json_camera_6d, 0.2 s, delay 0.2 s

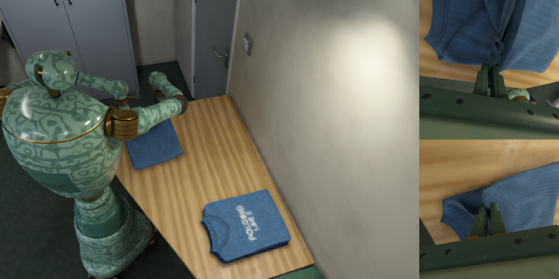R -260 -149 1758, 5 79 61, 41 54 -74, 8. L -446 -93 1699, 5 79 61, 43 53 -73, 6. Base. Camera 1381, 5 -64 -77
{"right": {"position": [-0.260, -0.149, 1.758], "rotation": [0.910, -0.284, 0.303, 0.413, 0.538, -0.735], "gripper": 0.008}, "left": {"position": [-0.446, -0.093, 1.699], "rotation": [0.904, -0.296, 0.310, 0.425, 0.533, -0.732], "gripper": 0.006}, "base": [0.000, 0.000, 0.000]}

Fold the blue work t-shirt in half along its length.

{"right": {"position": [-0.276, -0.148, 1.790], "rotation": [0.913, -0.278, 0.298, 0.406, 0.547, -0.732], "gripper": 0.007}, "left": {"position": [-0.463, -0.089, 1.734], "rotation": [0.904, -0.296, 0.309, 0.425, 0.533, -0.732], "gripper": 0.007}, "base": [0.000, 0.000, 0.000]}
